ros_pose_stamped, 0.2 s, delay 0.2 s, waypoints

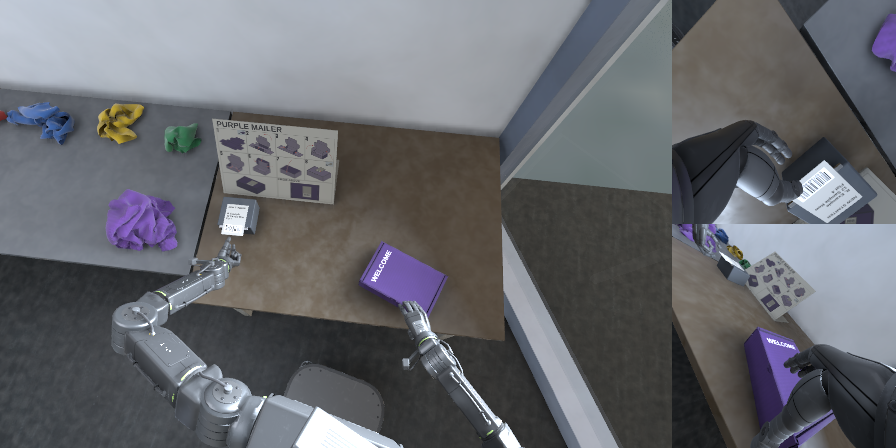R 426 -125 120, 17 12 -98, 79 58 21, 81, tips 13 -11 103, 18 88 105, 3 90 105, -10 90 102, -24 87 86. L 479 512 80, 94 23 -26, 25 7 96, 29, tips 13 -18 105, 20 -60 106, 5 -60 105, -8 -34 55, -18 -33 50. Base. Camera 212 23 1374, 33 12 -94, 34 -94 -1
right_pose: {position: {x: 0.4258, y: -0.1247, z: 0.1200}, orientation: {x: 0.449, y: 0.888, z: 0.093, w: 0.047}}
right_gripper: {position: 0.0806}
right_thumb: {thumb_x: 0.0130, thumb_y: -0.0109, thumb_z: 0.1031}
right_index: {index_x: 0.0179, index_y: 0.0884, index_z: 0.1045}
right_middle: {middle_x: 0.0035, middle_y: 0.0896, middle_z: 0.1053}
right_ring: {ring_x: -0.0104, ring_y: 0.0902, ring_z: 0.1018}
right_little: {little_x: -0.0238, little_y: 0.0875, little_z: 0.0860}
left_pose: {position: {x: 0.4788, y: 0.5116, z: 0.0800}, orientation: {x: 0.488, y: 0.627, z: 0.478, w: 0.374}}
left_gripper: {position: 0.0295}
left_thumb: {thumb_x: 0.0127, thumb_y: -0.0183, thumb_z: 0.1046}
left_index: {index_x: 0.0195, index_y: -0.0602, index_z: 0.1056}
left_middle: {middle_x: 0.0054, middle_y: -0.0604, middle_z: 0.1054}
left_ring: {ring_x: -0.0079, ring_y: -0.0342, ring_z: 0.0552}
left_little: {little_x: -0.0182, little_y: -0.0327, little_z: 0.0497}
base: {forward: 0.0000, left: 0.0000, turn_left: 0.000}

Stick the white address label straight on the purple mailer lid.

right_pose: {position: {x: 0.4257, y: -0.1255, z: 0.1200}, orientation: {x: 0.449, y: 0.888, z: 0.093, w: 0.046}}
right_thumb: {thumb_x: 0.0132, thumb_y: -0.0109, thumb_z: 0.1032}
right_index: {index_x: 0.0182, index_y: 0.0889, index_z: 0.1043}
right_middle: {middle_x: 0.0034, middle_y: 0.0888, middle_z: 0.1055}
right_little: {little_x: -0.0238, little_y: 0.0880, little_z: 0.0860}
left_pose: {position: {x: 0.4987, y: 0.5190, z: 0.0779}, orientation: {x: 0.486, y: 0.629, z: 0.478, w: 0.373}}
left_thumb: {thumb_x: 0.0125, thumb_y: -0.0182, thumb_z: 0.1049}
left_index: {index_x: 0.0195, index_y: -0.0612, index_z: 0.1057}
left_middle: {middle_x: 0.0053, middle_y: -0.0606, middle_z: 0.1054}
left_ring: {ring_x: -0.0079, ring_y: -0.0342, ring_z: 0.0551}
left_little: {little_x: -0.0181, little_y: -0.0327, little_z: 0.0496}
base: {forward: 0.0001, left: 0.0000, turn_left: 0.000}
